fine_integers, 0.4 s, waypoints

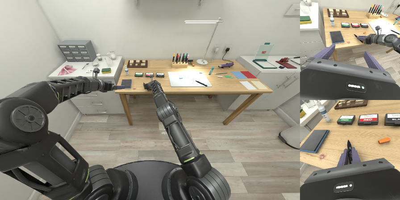R 865 39 18, 73 33 -60, 41 -91 -1, 15. L 632 244 214, 73 -34 -60, -42 -91 0, 110. Camera 52 1 682, 68 0 -74, -1 -100 0
86540,3854,1825,-25929,-5414,-12893,1535,63216,24363,21380,25854,-5707,12931,10959

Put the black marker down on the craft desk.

86561,3835,1702,-25898,-5432,-12996,2935,63236,24374,21374,25856,-5699,12931,10959
